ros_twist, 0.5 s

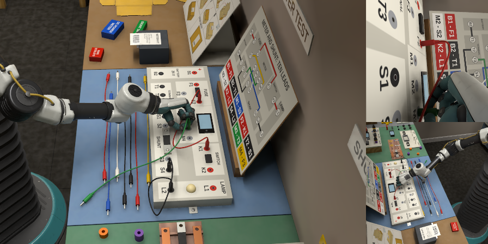R 397 -699 45, 11 -69 -72, 98 -5 20, 0, tips 14 39 104, 18 59 110, 7 45 63, -10 43 56, -22 41 51. Base. Camera -481 -1370 1131, 56 45 -69, 65 -76 3

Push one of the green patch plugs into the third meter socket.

twist: {linear: {x: -0.001, y: 0.005, z: 0.017}, angular: {x: 0.00, y: 0.00, z: 0.00}}
gripper: {position: 0.000}
thumb: {thumb_x: -0.007, thumb_y: -0.056, thumb_z: 0.039}
index: {index_x: -0.013, index_y: 0.057, index_z: 0.041}
middle: {middle_x: 0.000, middle_y: -0.003, middle_z: 0.014}
ring: {ring_x: 0.000, ring_y: -0.004, ring_z: 0.013}
little: {little_x: 0.001, little_y: -0.004, little_z: 0.013}
cmd_vel: {linear: {x: 0.000, y: 0.000}, angular: {z: 0.000}}
